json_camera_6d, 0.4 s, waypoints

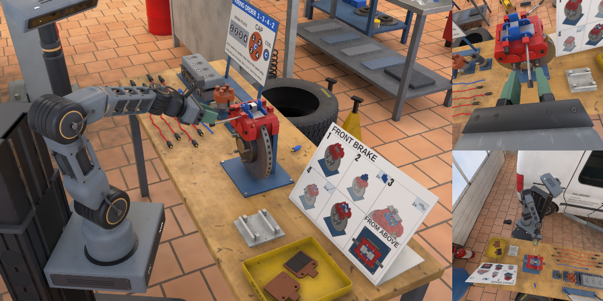R -51 -112 1394, 79 19 58, 41 54 -74, 30. Base. Camera 1034, -1 -81 -58
{"arm": {"position": [-0.051, -0.112, 1.394], "rotation": [0.451, -0.822, -0.347, 0.411, 0.536, -0.737], "gripper": 0.030}, "base": [0.000, 0.000, 0.000]}

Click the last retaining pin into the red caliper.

{"arm": {"position": [-0.052, -0.090, 1.411], "rotation": [0.449, -0.821, -0.354, 0.397, 0.538, -0.744], "gripper": 0.030}, "base": [0.000, 0.000, 0.000]}
